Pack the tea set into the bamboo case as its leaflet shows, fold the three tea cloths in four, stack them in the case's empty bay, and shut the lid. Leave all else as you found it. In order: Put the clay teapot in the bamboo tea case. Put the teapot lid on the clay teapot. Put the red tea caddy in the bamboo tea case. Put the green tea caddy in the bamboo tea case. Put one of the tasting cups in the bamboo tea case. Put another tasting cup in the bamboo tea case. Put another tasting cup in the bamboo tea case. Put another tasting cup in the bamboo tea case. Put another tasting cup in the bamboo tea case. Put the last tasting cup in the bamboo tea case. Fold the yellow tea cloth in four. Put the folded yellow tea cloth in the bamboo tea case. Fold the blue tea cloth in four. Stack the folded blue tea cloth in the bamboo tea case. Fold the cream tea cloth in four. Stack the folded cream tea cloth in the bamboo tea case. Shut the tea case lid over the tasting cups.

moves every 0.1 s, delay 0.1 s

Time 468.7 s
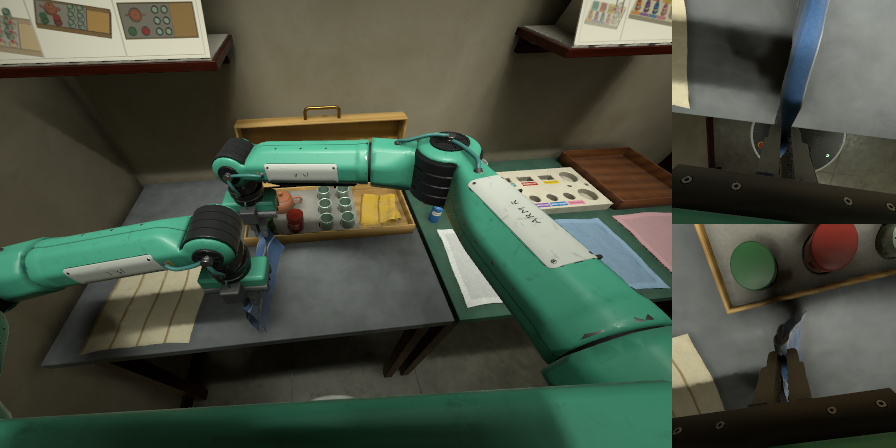C549 R452625354500600500600500507008e544563338 L456625311500600500600500507009e365585296 E497549

hold
hold
L500501499
hold
hold
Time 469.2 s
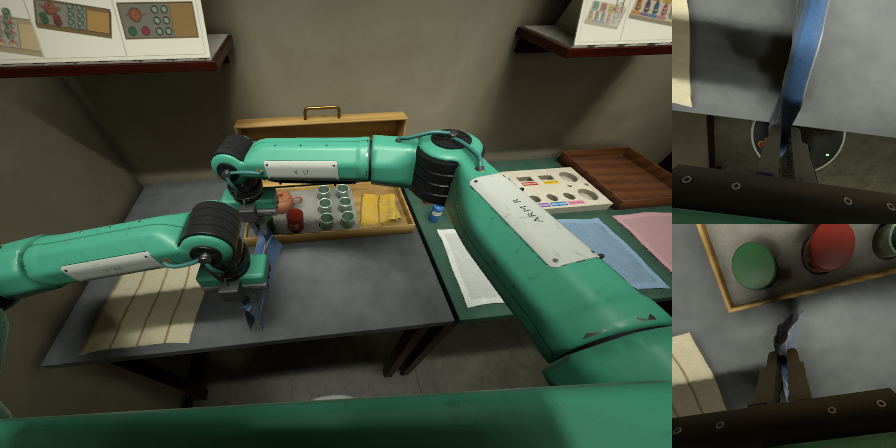C549 R452624354500600500600500507008e544562338 L456624311500600500600500507009e365584296 E497549

hold
hold
hold
hold
hold
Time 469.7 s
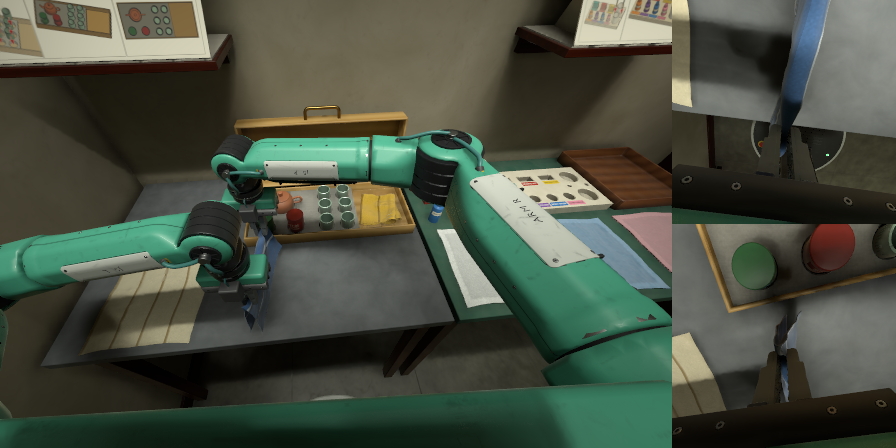C549 R452624354500600500600500507008e544562338 L456624311500600500600500507009e365584296 E497549

hold
hold
hold
hold
hold
